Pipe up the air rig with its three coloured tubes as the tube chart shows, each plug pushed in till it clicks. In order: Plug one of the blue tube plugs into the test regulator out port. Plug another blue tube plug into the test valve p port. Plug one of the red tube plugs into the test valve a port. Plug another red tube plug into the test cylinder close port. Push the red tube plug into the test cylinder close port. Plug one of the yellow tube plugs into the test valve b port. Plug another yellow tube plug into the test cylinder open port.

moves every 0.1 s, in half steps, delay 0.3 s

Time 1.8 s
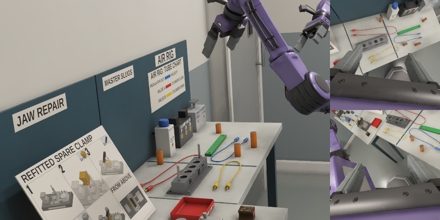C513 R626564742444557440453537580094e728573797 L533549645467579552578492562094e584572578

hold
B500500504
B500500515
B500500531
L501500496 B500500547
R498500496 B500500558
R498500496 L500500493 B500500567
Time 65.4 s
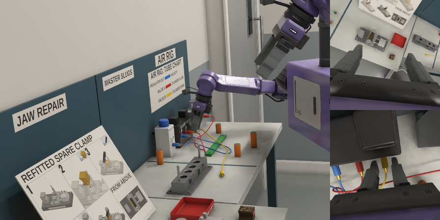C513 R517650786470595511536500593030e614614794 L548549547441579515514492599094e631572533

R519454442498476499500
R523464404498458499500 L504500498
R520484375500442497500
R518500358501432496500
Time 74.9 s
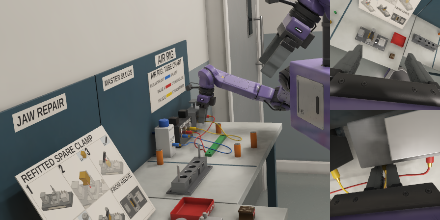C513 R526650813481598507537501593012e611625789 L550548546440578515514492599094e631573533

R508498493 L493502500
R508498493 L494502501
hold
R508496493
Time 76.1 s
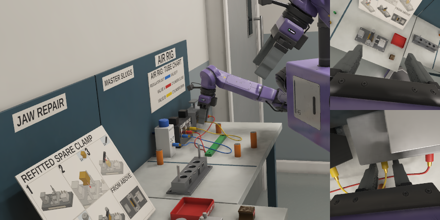C513 R527650813478597508536500593034e615626788 L547549547441579515514492599094e631572533

R539424482
R566406473502500507500
R587402466503500510500
R595406464504500511500
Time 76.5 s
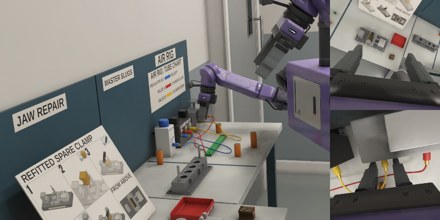C513 R527646813478597508536500593034e615624789 L547549547441579515514492599094e631572533

R591414466504500508500
R573434473502500507500
R552454482502500504500
R530476490 L497500500
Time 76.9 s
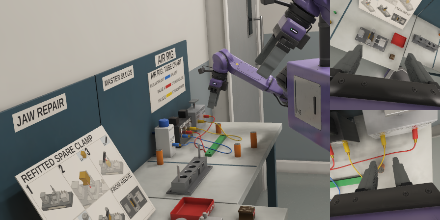C513 R540630808473596510536500593034e625622789 L548549547441579515514492599094e631572533

hold
hold
hold
hold
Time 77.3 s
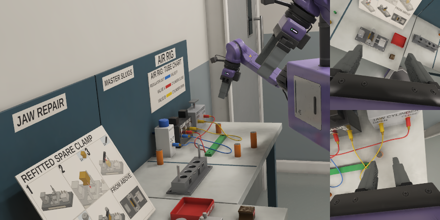C513 R551620804469594512536500593034e633620787 L548549546441579515514492599094e631572533

hold
hold
hold
hold
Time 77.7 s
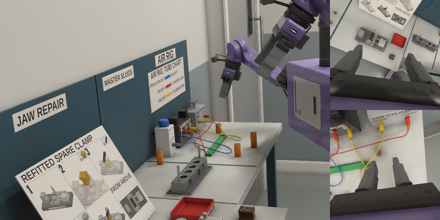C513 R551620804469594512536500593034e633620787 L547549547441579515514492599094e631572533

hold
hold
hold
hold
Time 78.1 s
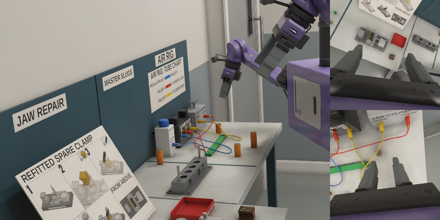C513 R551620804469595512536500593034e633620787 L547549547441579515514492599094e631572533

hold
hold
hold
hold
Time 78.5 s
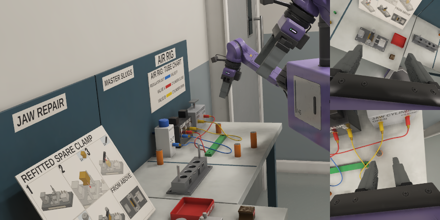C513 R551620804469595512536500593034e633620787 L547549547441579515514492599094e631572533

done
